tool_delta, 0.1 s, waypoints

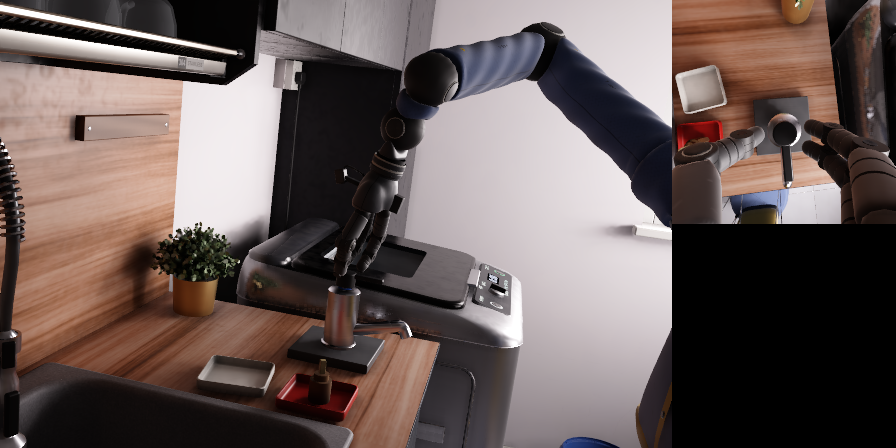R 60 311 1256, -24 96 12, 40 -2 92, 50, tips 0 -37 176, 15 35 178, -15 36 178. Camera 490, 2 19 98, 99 -11 0

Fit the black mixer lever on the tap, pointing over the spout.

R500501474500500500514t500490500i500510500m500510500
